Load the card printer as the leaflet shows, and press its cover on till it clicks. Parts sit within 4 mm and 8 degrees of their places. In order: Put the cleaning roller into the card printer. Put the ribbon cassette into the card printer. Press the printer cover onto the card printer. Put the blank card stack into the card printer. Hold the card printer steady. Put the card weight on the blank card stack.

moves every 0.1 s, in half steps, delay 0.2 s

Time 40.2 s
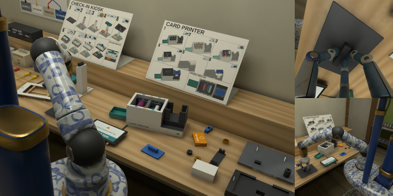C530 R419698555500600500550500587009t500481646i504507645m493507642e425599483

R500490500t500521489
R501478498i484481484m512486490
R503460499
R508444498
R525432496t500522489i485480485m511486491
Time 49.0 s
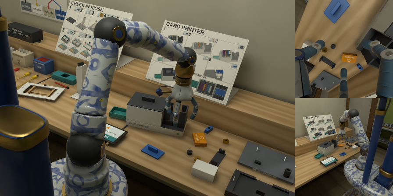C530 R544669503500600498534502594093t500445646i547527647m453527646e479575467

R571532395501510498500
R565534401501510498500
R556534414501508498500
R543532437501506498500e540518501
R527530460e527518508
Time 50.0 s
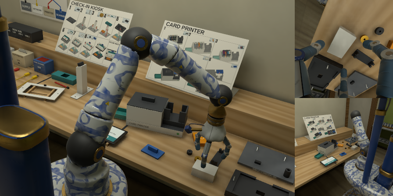C530 R567684469500600500545500589094t500445646i547528647m453527646e498580465

R502510501
R503524504
R503536504500502500500
R502542501t500503500i498499500m503499500
R500540500t500506500i496497500m505497500
R500536500t500505500
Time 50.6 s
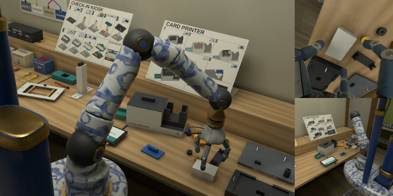C530 R568689469500600500545500589094t500445646i547528647m453527646e500582466

R500524500t500505500i496497500m505497500
R500514500t500505500i496498500m505497500
R500506500t500505500i496498500
Rt500505500i496498500m504498500
Rt500499500i496498500m504498500
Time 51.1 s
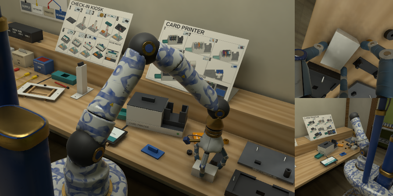C530 R568697469500600500546500589080t500452646i543524647m459524646e504585468

Ri496498500m504498500
Ri496497500m499500500
Ri496497500
Ri495497500
Ri499499500
Rt500515498i483490495m518490496
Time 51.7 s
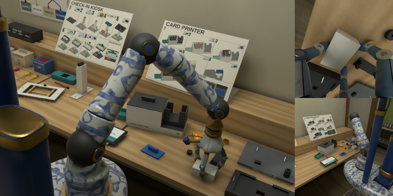C530 R568697469500600500546500589073t500452647i536521647m462522646e504585468

Rt500529493i468481485m535480487
Rt500539486i458475474m543475476
Rt500539485i470476479m530476481
Rt500546480i481473484m518476486
Rt500543483i484477486m517478486
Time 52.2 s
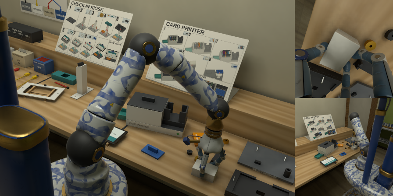C530 R568697469500600500546500589042t500454647i510518639m489517639e504585468

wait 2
Ri484476484
hold
R500498500
R500488500
R499476502
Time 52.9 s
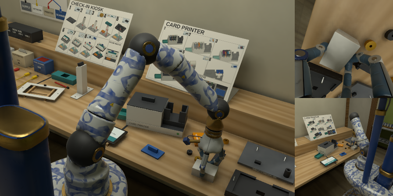C530 R568697469500600500546500589040t500455646i506518639m492518639e504585468

R500458504
R497442510
R490428526
R484424546
R476426573498498499500e456486510
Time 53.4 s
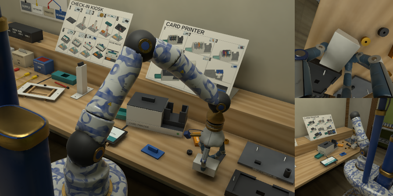C530 R568689470500600500546500589040t500455646i505518639m492518639e500582466

R470432593498496499500
R463436605496492500500
R465440606496490500500i486476484m516476484
R463442610496490498500
R462448611496490498500
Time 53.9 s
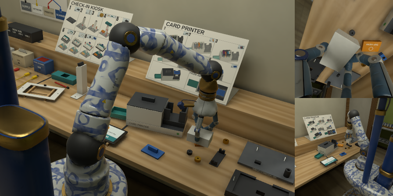C530 R561670490501600498543501590040t500455646i505518639m492518639e489578468

R460462615496490498500
R460474619496490500500
R461482618496492500500
R463490610496490498500
R471518582499490497500e496542548
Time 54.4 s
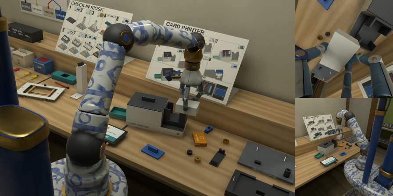C530 R550658521503600494534505594040t500455646i505518639m492518639e484583478

R481544551498492499500
R493546526i486475484m515475484
R498534508500498500500
R500516500501498498500
R500504500
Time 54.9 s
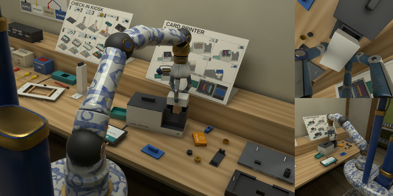C530 R544663540505599491528508596040t500455646i505518639m492518639e484593489

hold
hold
R500502504
R500506509
R501508507
R502508505
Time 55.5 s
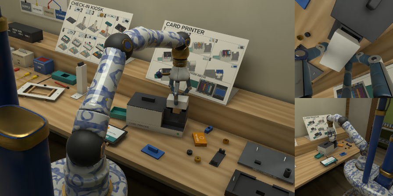C530 R544666541506599491527507596040t500455646i505518639m492518639e483594490

R501506503
R499506502
R498508499
R496508498
R498508499500500504500m514474484
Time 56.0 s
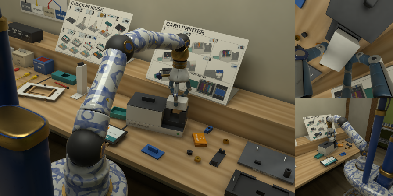C530 R544669542506599491527507596040t500455646i505518639m492518639e484595491

R500506500501500507500
R505508498502500508500
R504508497502500508500
R503504499502500505500
hold
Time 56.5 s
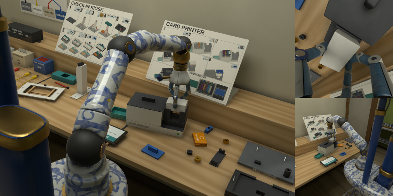C530 R544671542501600492527507596040t500455646i505518639m492518639e486596491

hold
hold
R501506498
R501514498
R500514500
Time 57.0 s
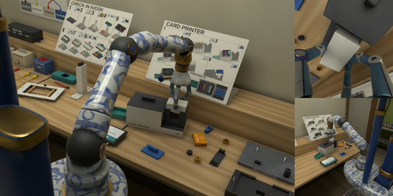C530 R544672542499600493527507596040t500455646i505518639m492518639e487597491

R500512500
R498508499
R498506499t500534490i487482488m514480488
Rt500512498i496494497m505493497
R500498500t500499500i501500500m499500500
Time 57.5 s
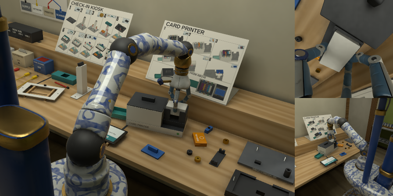C530 R544676542499600492527507596040t500455646i505518639m492518639e487598492

Rt500499500i501500500m499500500
Rt500499500i502500500m498501500
Rt500499500i502501500m498501500
Rt500498500i509502503m491502503
Rt500499500i519503506m481503505
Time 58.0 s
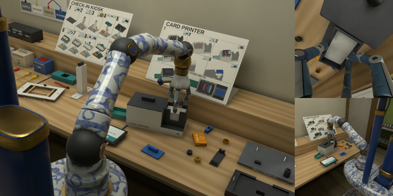C530 R544676542499600493527507596043t500452647i507519639m491519640e487598492

Rt500502500i522503506m480502505
Rt500504500i524502506m482506505
Rt500505500i523501504m483504504
R500498496t500505500i514500501m488500502
R499492497t500504500i510498500m495496500
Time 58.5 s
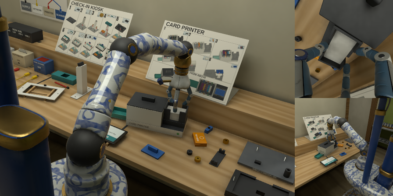C530 R544676542499600493527507596065t500454647i529524646m471525645e487598492

R500488500t500503500i505496500m501495500
R498484499i502495500m504495499
R499482497i499495500
R499484497i497496500m504496499
R501490498i495496500m503498500
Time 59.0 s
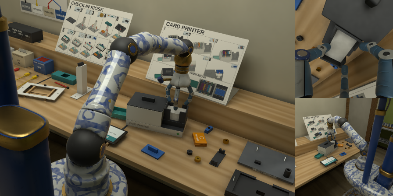C530 R544673542499600493527507596070t500459647i540523646m466523646e487597491

Ri495498500m500500501
Ri497500500m497501501
hold
R500498500t500503500i498499500m501497500
R498486499t500509500i493496500m507494500
R496472495t500512500i490494500m510494500
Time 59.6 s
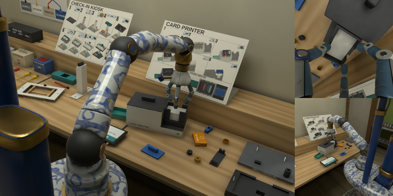C530 R544671542499600492527507596065t500459647i535520646m467521646e488596491

R488458480t500512500i490494500m509495500
R477452458500504500500t500505499i494496499m506497499
R462470427502510501500t500516494i481489491m520489491
R449496401503514499500t500501500i499499500m501499500e441424429
R441514390503518499500t500509497i490494496m510494496e440428417
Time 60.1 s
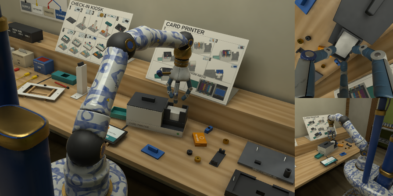C530 R541664537499600493528507596039t500472647i524514646m476514646e484590486

R438524389503520499500t500494503i507504504m491505504e453436411
R444546394503520499500e467452418
R450566404503522499500
R459574425503522499500
R466574441503520499500
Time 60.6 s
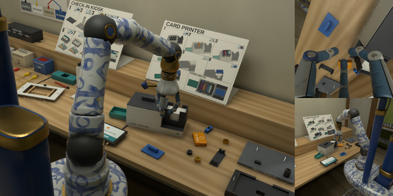C530 R527669509499600498543502590030t500476646i519511645m481511645e471572464

R478558461500514500500
R489540478500508500500
R496520491500504500500
hold
hold
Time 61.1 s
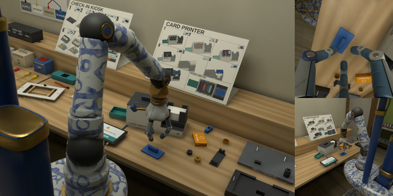C530 R519686495500600500556500583036t500474647i522513646m477513646e470570459

hold
R501510498
R501524498
R501536498
R501542498t500503500i498499500m502499500
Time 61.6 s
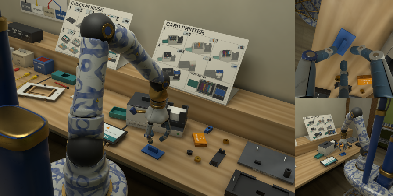C530 R519688495500600500557500583036t500474647i522513646m477513646e471570460

R501540498t500505500i497498500m503498500
R500534500t500505500i496498500m503498500
R498524499t500505500i496498500m503498500
R500512500t500505500i496498500m504498500
R500506500t500505500i496498500
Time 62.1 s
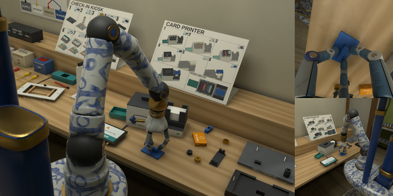C530 R519698495500600499557501582028t500479647i519511646m480512646e473574467

Rt500505500i496498500m504498500
Rt500499500i496498500m504498500
Ri496497500m504498500
Ri501499500m504497500
Rt500507497i496497497m505497497
